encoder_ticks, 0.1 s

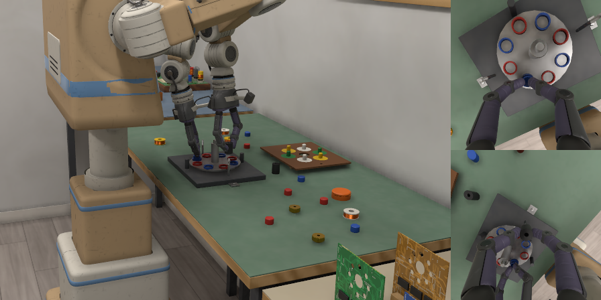R joints 109 -5 -114 112 -68 7 -6, 300 -90 102, 7 -12 -99, -87 -50 0, 15, tips 0 -15 146, 0 16 146. L joints 97 -9 -116 122 -67 -24 -77, 262 44 49, 24 -11 -97, -43 -90 0, 4, tips 0 12 144, 0 -9 145. Torso joints 557. Base. Camera -310 -1436 543, 39 87 -30, 92 -40 3
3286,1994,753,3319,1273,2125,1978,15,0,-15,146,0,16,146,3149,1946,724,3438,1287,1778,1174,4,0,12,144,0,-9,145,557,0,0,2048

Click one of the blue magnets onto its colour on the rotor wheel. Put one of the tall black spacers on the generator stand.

3281,1993,748,3314,1275,2121,1974,0,0,-3,140,0,-3,138,3145,1941,722,3432,1287,1777,1173,0,0,4,141,0,5,139,557,0,0,2048
